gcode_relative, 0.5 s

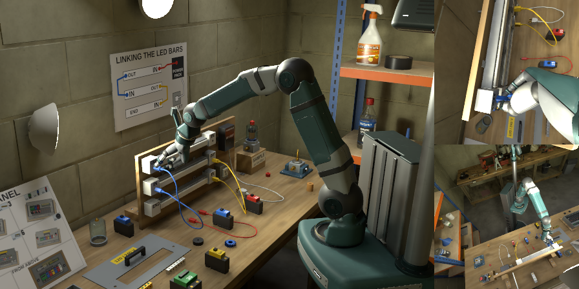R 503 -414 239, 82 -12 -56, -56 -38 -74, 4, tips 14 34 124, 15 61 126, 7 45 63. Base. Camera 581 1018 822, -17 -93 -33, -98 18 0

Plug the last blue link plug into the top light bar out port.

G91 G1 X-3.2 Y5.0 Z-2.4 A-2.1 B-2.0 C-0.4 S6.2
M100 (thumb) 0.9 -2.4 0.2
M100 (index) -0.1 0.9 0.4
M100 (middle) 0.1 -0.5 4.3
